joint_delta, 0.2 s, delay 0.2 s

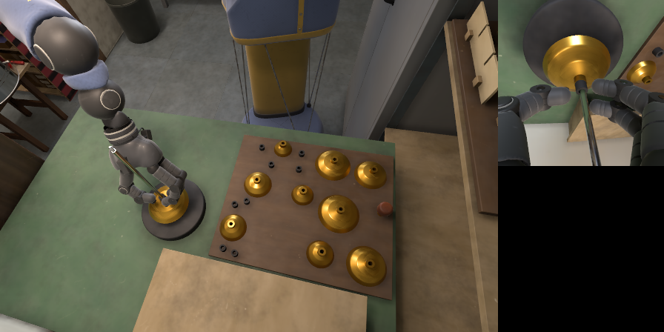R joints 123 61 -121 116 -60 -4 59, 793 -366 1031, 44 12 -89, 6 98 17, 25, tips 0 -25 158, 15 23 160, -15 23 160. Torso joints 653. Base. Camera 1039 -103 1624, -47 -7 -88, 5 99 -10

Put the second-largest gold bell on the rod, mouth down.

R529539500574471488532501t500499500i500500500m500500500 B500500500
